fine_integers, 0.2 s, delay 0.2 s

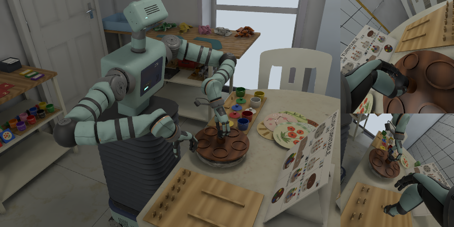R 420 -286 941, 0 0 -100, 51 86 0, 52, tips 13 7 105, 20 72 105, 5 72 105. L 462 -13 860, 0 1 -100, -83 55 1, 25, tips 13 -22 104, 21 -60 105, 5 -58 105. Base. Camera 819 -1021 1637, -44 72 -53, 87 48 -7
42000,-28603,94113,-8275,-30280,-9,5188,1271,713,10454,1966,7152,10527,482,7170,10510,46236,-1315,86014,-14823,27673,130,2493,1281,-2162,10400,2063,-5984,10522,514,-5846,10508,0,0,0

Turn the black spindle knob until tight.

41970,-28631,94114,-8277,-30281,-7,5175,1259,683,10453,1961,7145,10530,479,7189,10512,46206,-1361,85940,-2021,31372,216,951,1510,-4628,9509,1845,-4382,10122,502,-4426,9998,-13,7,1
